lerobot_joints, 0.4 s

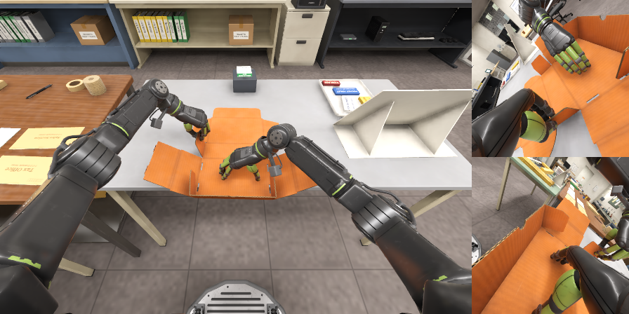R joints 45 20 -50 82 72 -71 -46, 482 -15 794, 1 3 -100, 6 100 3, 96, tips 15 -14 122, 21 104 125, 4 108 125, -12 107 121, -28 104 102. L joints 69 16 -56 33 93 -75 -86, 632 136 841, 12 -1 -99, 0 100 -1, 0, tips 15 -40 123, 21 -52 125, 3 -53 125, -12 -47 122, -28 -49 110. Torso joints 399. Base. Head 0 50. Camera 96 -1 1363, 64 0 -77, 0 -100 0
{"right_j1.pos": 45.1, "right_j2.pos": 19.9, "right_j3.pos": -50.4, "right_j4.pos": 81.6, "right_j5.pos": 71.9, "right_j6.pos": -71.2, "right_j7.pos": -46.2, "right_grip.pos": 100, "right_thumb_x.pos": 15.4, "right_thumb_y.pos": -13.7, "right_thumb_z.pos": 122.0, "right_index_x.pos": 21.0, "right_index_y.pos": 104.2, "right_index_z.pos": 124.7, "right_middle_x.pos": 3.9, "right_middle_y.pos": 108.0, "right_middle_z.pos": 124.7, "right_ring_x.pos": -12.5, "right_ring_y.pos": 106.5, "right_ring_z.pos": 121.4, "right_little_x.pos": -28.4, "right_little_y.pos": 104.2, "right_little_z.pos": 102.3, "left_j1.pos": 69.4, "left_j2.pos": 15.7, "left_j3.pos": -56.0, "left_j4.pos": 33.3, "left_j5.pos": 92.5, "left_j6.pos": -75.3, "left_j7.pos": -85.8, "left_grip.pos": 0, "left_thumb_x.pos": 14.8, "left_thumb_y.pos": -40.1, "left_thumb_z.pos": 123.1, "left_index_x.pos": 20.9, "left_index_y.pos": -52.3, "left_index_z.pos": 125.2, "left_middle_x.pos": 2.8, "left_middle_y.pos": -52.7, "left_middle_z.pos": 125.3, "left_ring_x.pos": -12.4, "left_ring_y.pos": -46.8, "left_ring_z.pos": 122.0, "left_little_x.pos": -27.9, "left_little_y.pos": -49.2, "left_little_z.pos": 109.5, "t1.pos": 398.6, "forward.pos": 0.0, "left.pos": 0.0, "turn_left.pos": 0.0, "pan.pos": 0.0, "tilt.pos": 50.1}

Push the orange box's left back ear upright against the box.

{"right_j1.pos": 44.1, "right_j2.pos": 19.5, "right_j3.pos": -50.9, "right_j4.pos": 80.0, "right_j5.pos": 71.6, "right_j6.pos": -70.3, "right_j7.pos": -47.3, "right_grip.pos": 94, "right_thumb_x.pos": 12.4, "right_thumb_y.pos": -7.5, "right_thumb_z.pos": 123.0, "right_index_x.pos": 21.1, "right_index_y.pos": 105.6, "right_index_z.pos": 123.7, "right_middle_x.pos": 2.8, "right_middle_y.pos": 105.1, "right_middle_z.pos": 125.8, "right_ring_x.pos": -12.5, "right_ring_y.pos": 106.6, "right_ring_z.pos": 121.4, "right_little_x.pos": -28.4, "right_little_y.pos": 104.3, "right_little_z.pos": 102.2, "left_j1.pos": 63.8, "left_j2.pos": 24.3, "left_j3.pos": -56.2, "left_j4.pos": 56.0, "left_j5.pos": 89.4, "left_j6.pos": -69.3, "left_j7.pos": -75.5, "left_grip.pos": 0, "left_thumb_x.pos": 20.7, "left_thumb_y.pos": -74.9, "left_thumb_z.pos": 102.5, "left_index_x.pos": 19.0, "left_index_y.pos": -29.8, "left_index_z.pos": 113.3, "left_middle_x.pos": 5.0, "left_middle_y.pos": -38.7, "left_middle_z.pos": 118.1, "left_ring_x.pos": -12.4, "left_ring_y.pos": -47.6, "left_ring_z.pos": 122.0, "left_little_x.pos": -27.9, "left_little_y.pos": -49.1, "left_little_z.pos": 109.5, "t1.pos": 398.2, "forward.pos": 0.0, "left.pos": 0.0, "turn_left.pos": 0.0, "pan.pos": 0.1, "tilt.pos": 50.0}
